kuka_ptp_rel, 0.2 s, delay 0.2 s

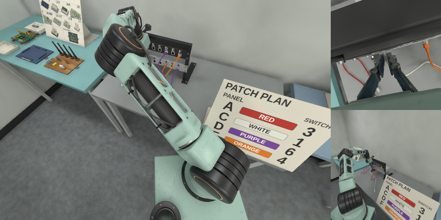R joints -47 62 -52 62 35 59 33, 694 206 111, 28 -15 -95, -46 -89 1, 12. Torso joints 340. Base. Camera -11 131 642, 53 -3 -85, -6 -100 0

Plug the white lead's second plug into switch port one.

GRIP(29.3)
